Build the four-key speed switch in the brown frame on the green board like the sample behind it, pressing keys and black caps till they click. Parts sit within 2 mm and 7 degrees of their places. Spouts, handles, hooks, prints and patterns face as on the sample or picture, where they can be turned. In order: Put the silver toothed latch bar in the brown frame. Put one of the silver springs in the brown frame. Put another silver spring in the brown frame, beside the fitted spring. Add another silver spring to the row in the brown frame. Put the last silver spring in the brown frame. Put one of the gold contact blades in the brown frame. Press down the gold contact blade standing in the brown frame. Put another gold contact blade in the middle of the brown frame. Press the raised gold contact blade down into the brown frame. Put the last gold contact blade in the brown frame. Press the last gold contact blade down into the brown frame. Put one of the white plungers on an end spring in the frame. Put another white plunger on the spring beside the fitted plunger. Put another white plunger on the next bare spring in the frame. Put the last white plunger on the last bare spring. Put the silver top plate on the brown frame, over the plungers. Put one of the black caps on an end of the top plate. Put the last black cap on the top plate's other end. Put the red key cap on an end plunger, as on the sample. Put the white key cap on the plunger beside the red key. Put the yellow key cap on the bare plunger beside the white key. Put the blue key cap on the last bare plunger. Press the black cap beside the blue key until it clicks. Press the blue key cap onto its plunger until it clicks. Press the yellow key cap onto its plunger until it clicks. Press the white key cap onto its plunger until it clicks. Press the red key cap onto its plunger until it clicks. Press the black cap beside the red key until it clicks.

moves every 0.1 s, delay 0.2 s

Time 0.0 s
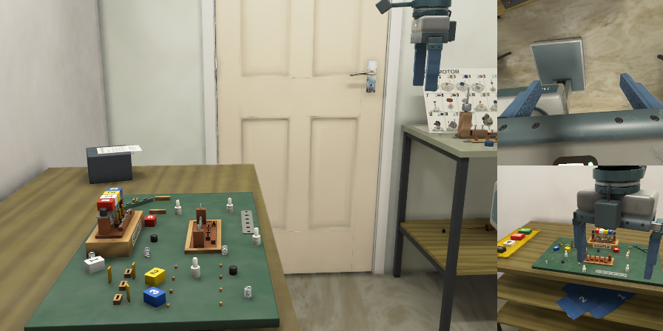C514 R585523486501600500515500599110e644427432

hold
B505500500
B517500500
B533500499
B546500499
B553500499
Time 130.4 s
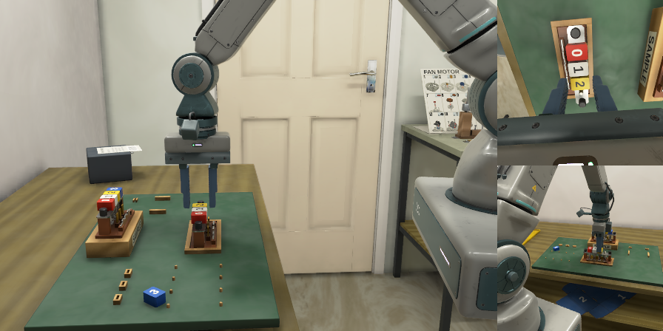C514 R477572454500600500400500493035e538451447

R493495456500514500500
R492499455500518500500
R492502455500519500500
R493504455500519500504
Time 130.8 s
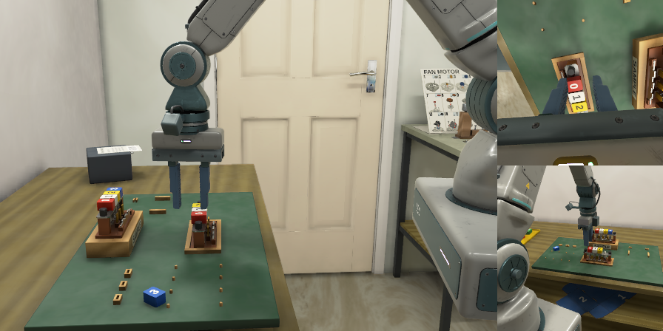C514 R474568438500600500400500509035e539449438

R493506455500519500500
R493507456500519500500
R493508456500519500500
R493511457500518500500
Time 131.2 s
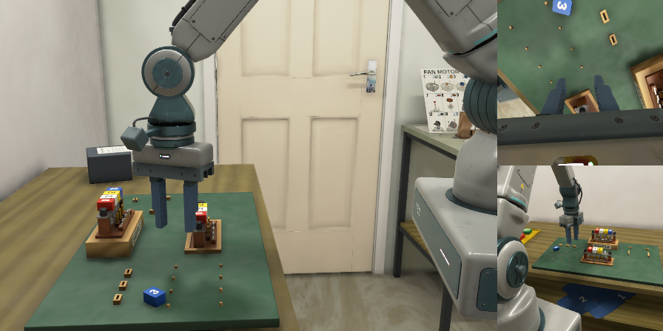C514 R471570419500600501407500537039e536451426

R493513458499515500500
R494514466499511500500
R496513479500506500500
R498509490
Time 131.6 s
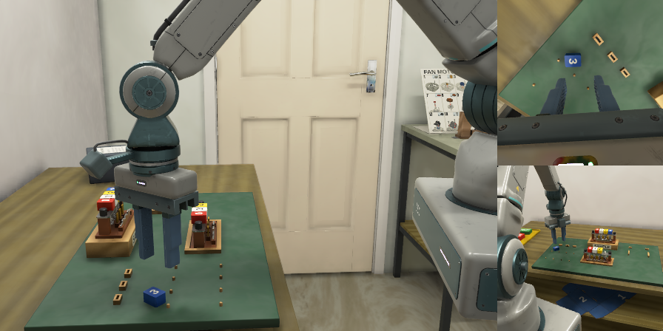C514 R468575400501600500419500558039e533457414

hold
R500501500
hold
hold
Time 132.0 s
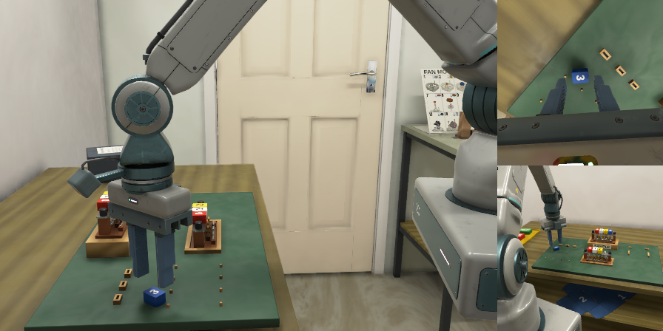C514 R467578396501600501421500561039e530460410

R500506501
R500513501
R500514500
R500510500
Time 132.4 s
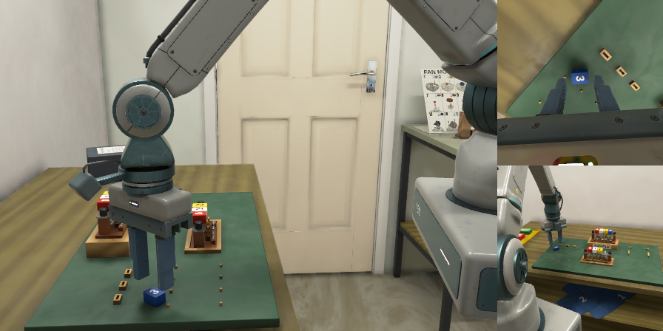C514 R467580397500600501421500561039e530461410

R501506500
hold
hold
R500499500500500500462
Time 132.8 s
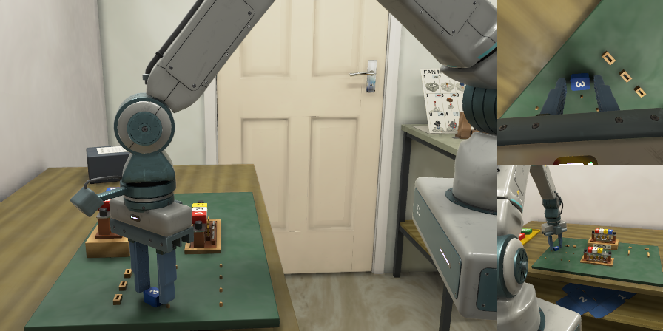C514 R467584396500600501421500561039e528463409

hold
hold
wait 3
R500495502
R501489505
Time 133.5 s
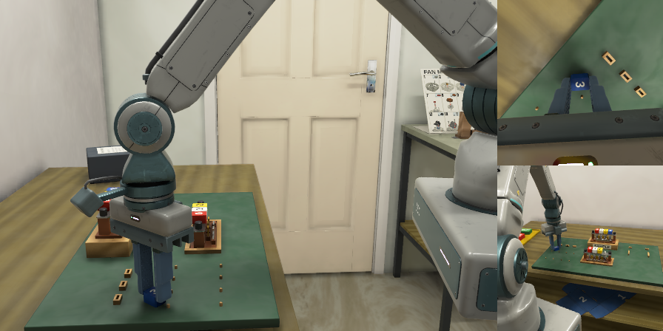C514 R467584396501600501421500561025e528463409

R502483516500498500500e508488507
R504480527500495500500
R506479537500491500500
R506480542500486500500
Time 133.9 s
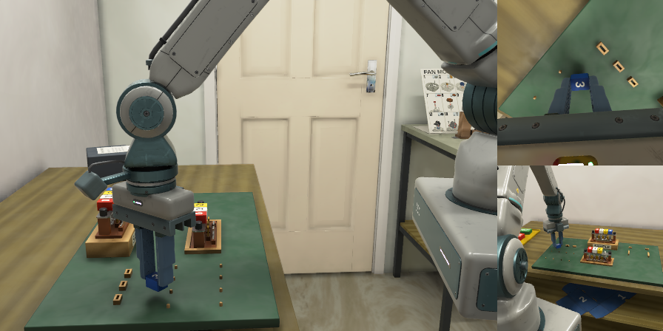C514 R468579401500600501419500559025e530460411

R506482544500483500500
R506485544500483500500
R507487545500483500500
R507488545500483499500
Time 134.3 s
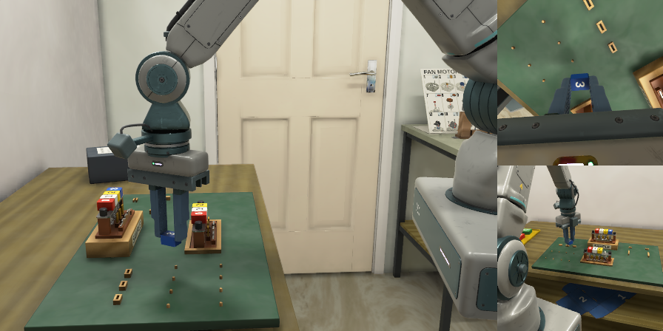C514 R470571419500600500409500541025e535453423

R507489545500483499500
R507491546500483500500
R507493546500483500500
R506497546501484500500
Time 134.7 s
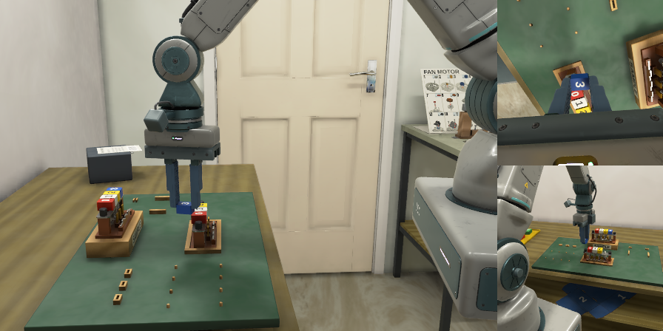C514 R474566438501600500401501516025e539449435

R505505541500488500500
R505511533500492500500
R503513519
R501512507
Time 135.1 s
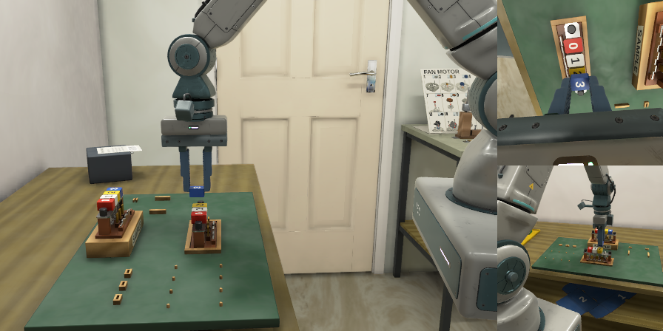C514 R476566457501600500400501496025e541448446

R500508501
hold
hold
hold
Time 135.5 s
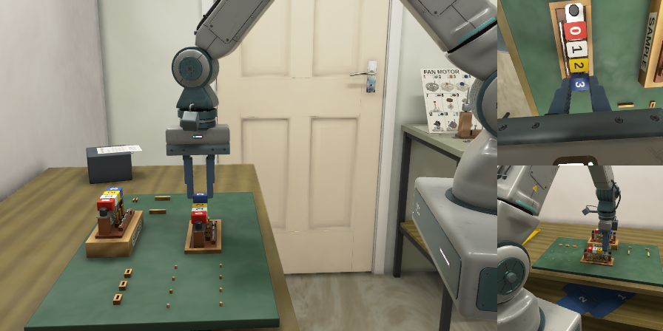C514 R477570460501600500400501494025e539451450

R500501500
R500503500
R500504500
R500505500
R500505500
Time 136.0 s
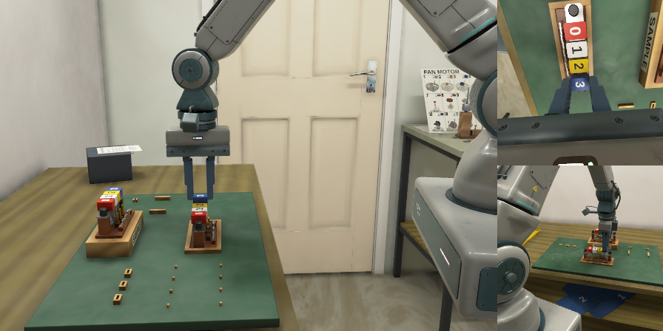C514 R477571460501600500400501494025e539451450

R500505500e497502497
hold
hold
hold
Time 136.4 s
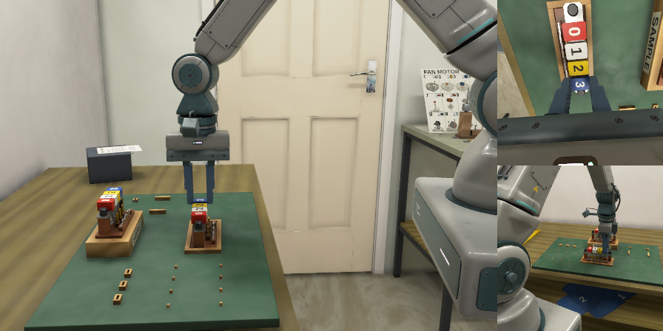C514 R477573460501600500400501494025e538452449

hold
R500500500500500500510
R500500500500500500509
hold
hold
